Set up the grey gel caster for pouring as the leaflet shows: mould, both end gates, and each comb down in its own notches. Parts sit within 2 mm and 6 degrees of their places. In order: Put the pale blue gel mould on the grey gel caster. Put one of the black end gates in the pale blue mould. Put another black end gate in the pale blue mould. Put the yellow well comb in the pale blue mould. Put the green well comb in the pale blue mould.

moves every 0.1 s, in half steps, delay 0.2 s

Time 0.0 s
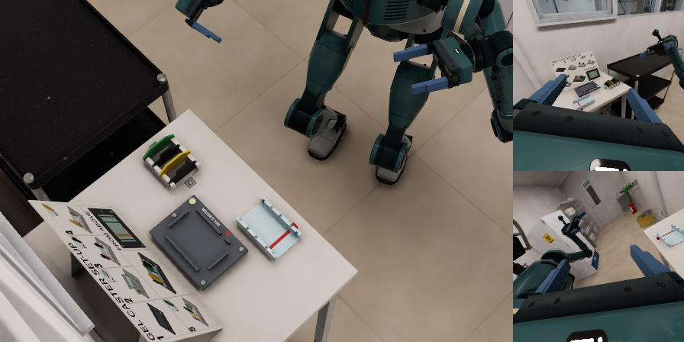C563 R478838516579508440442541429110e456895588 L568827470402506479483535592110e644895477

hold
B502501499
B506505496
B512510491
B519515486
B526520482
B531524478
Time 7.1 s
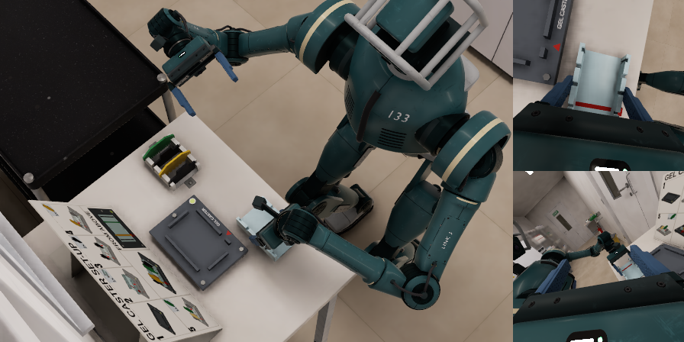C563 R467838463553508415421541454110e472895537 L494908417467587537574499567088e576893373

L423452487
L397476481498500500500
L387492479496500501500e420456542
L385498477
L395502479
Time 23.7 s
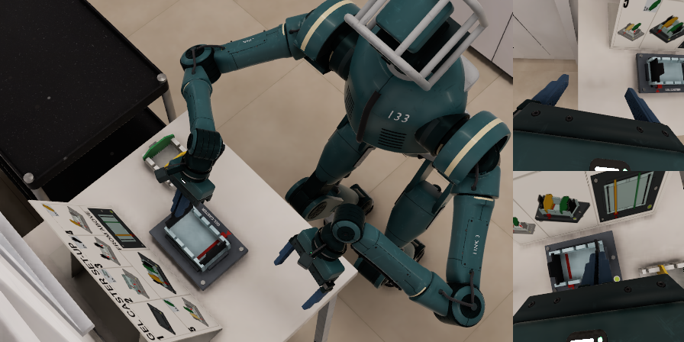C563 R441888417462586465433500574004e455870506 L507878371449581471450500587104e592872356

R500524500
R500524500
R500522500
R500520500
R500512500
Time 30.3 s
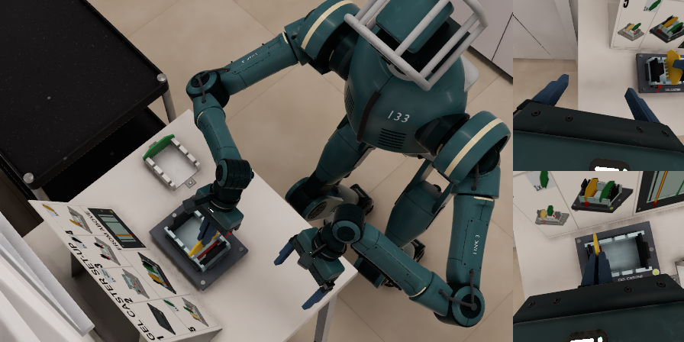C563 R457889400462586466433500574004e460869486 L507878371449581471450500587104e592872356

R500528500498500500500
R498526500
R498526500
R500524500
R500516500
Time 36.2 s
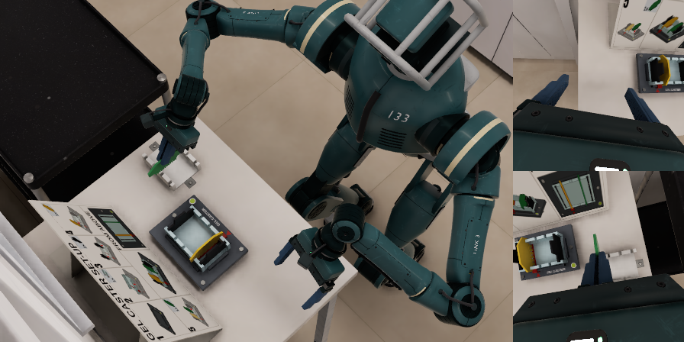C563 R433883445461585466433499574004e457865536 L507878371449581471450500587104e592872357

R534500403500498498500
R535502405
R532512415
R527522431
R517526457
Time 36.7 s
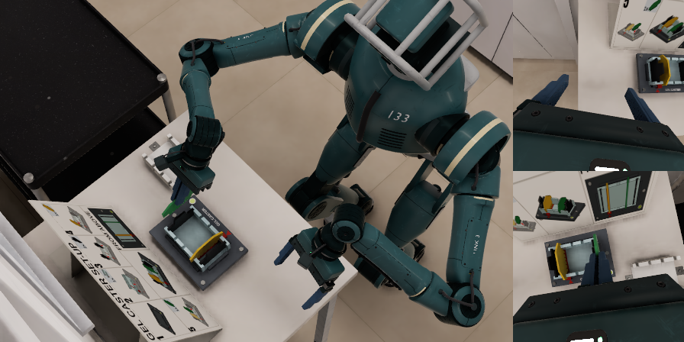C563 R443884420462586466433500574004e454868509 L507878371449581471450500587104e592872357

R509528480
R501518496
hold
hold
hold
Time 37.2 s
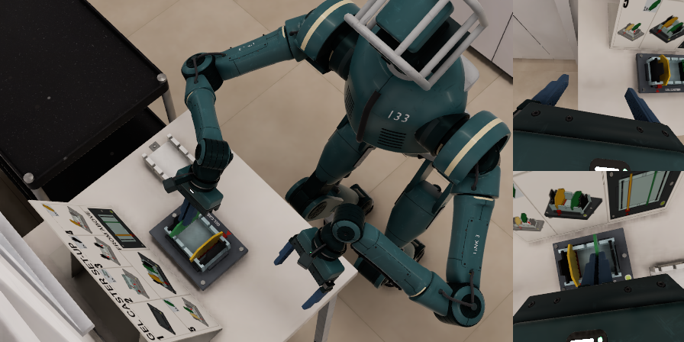C563 R446889412462586465432500574004e456870500 L507878371449581471450500587104e592872357

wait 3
R502510500
R502522502500502502500
R500528502
R500526500
R500524500
R500522500
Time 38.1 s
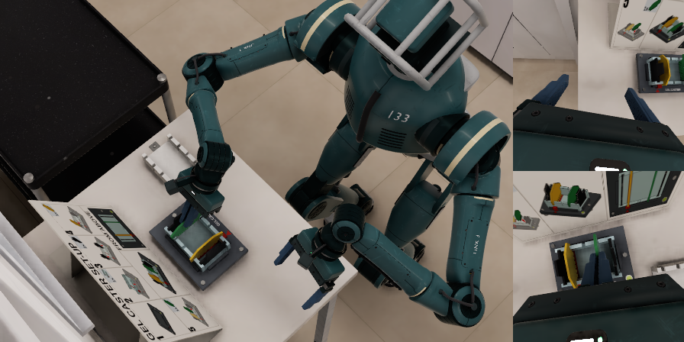C563 R446892412461585466433499574004e456872501 L507878371449581471450500587104e592872357

R500514500
hold
hold
R500500500502500498510
R500498500502500498509
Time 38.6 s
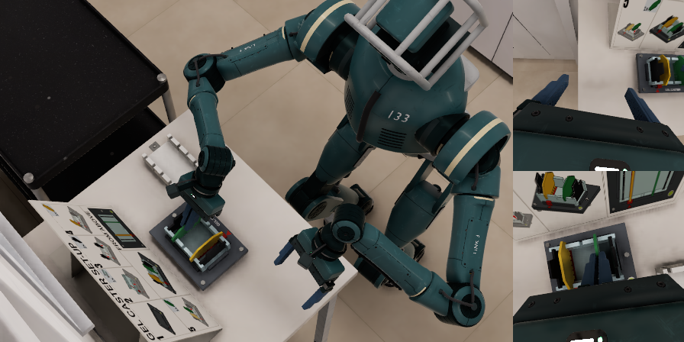C563 R446897412461585466433499574004e457874502 L507878371449581471450500587104e592872357

R500498500500500500500
R500496500
R500484500
R500466502
R498442514500498500500
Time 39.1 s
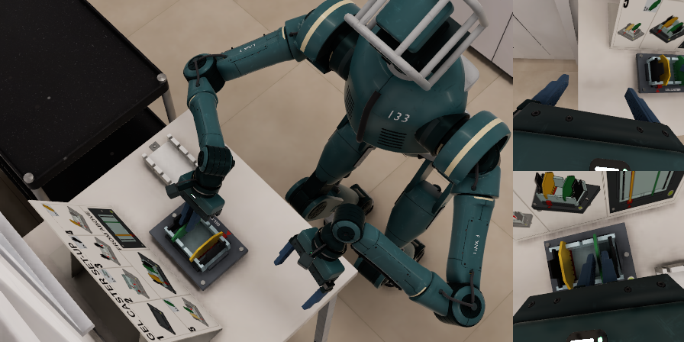C563 R446897412461586466433499574013e457874502 L507878371449581471450500587104e592872357

R496426533498494500540
R490432563496490503540
R486450586496488503540
R486464594496486503540
R488472587496486503540
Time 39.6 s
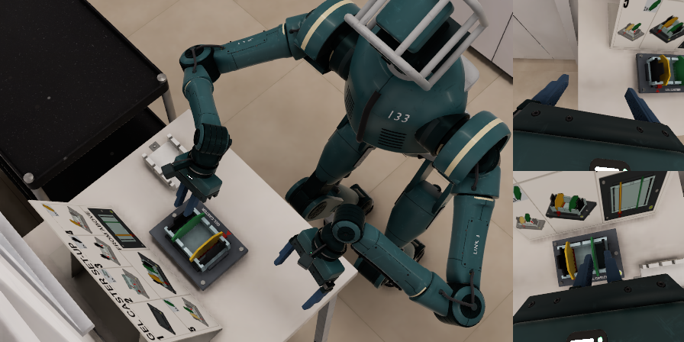C563 R445882419462585463430500572026e454868507 L507878371449581471450500587104e592872357

R491482566498490502540
R495488543500494500540
R497494521500498500540
R499500506500500500539
hold
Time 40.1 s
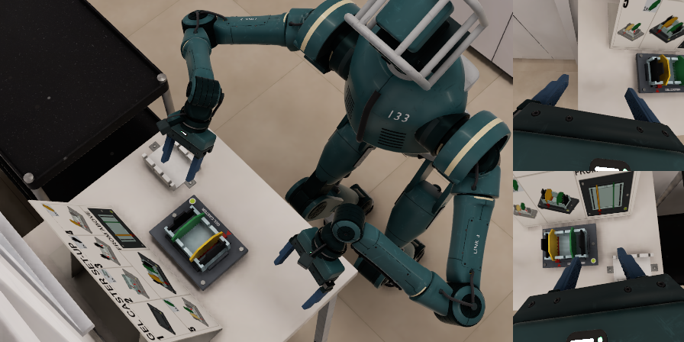C563 R442876438464583458424499565067e455864529 L507878371449581471450500587104e592872357

hold
hold
hold
hold
hold
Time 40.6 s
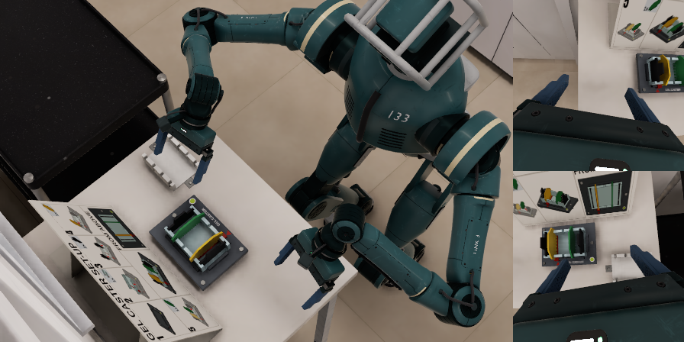C563 R442875440464583457423500564110e455864530 L507878371449581471450500587104e592872357

hold
hold
hold
hold
hold
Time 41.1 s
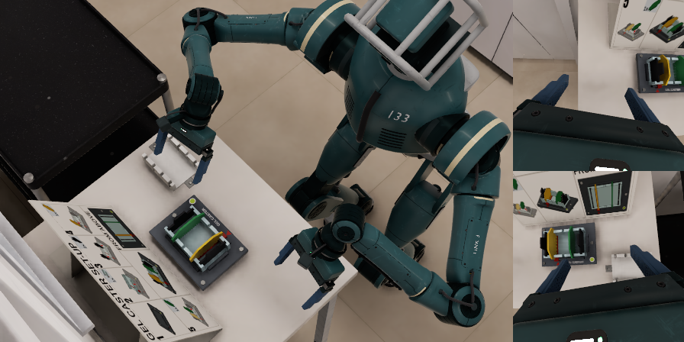C563 R442875440464583457423500564110e455864530 L507878371449581471450500587104e592872357

hold
hold
hold
hold
hold
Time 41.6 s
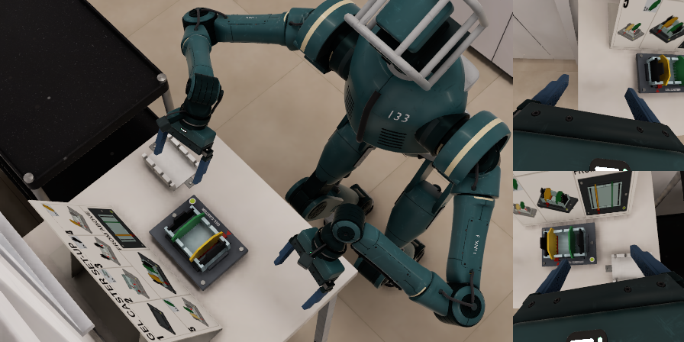C563 R442875440464583457423500564110e455864530 L507878371449581471450500587104e592872357

done
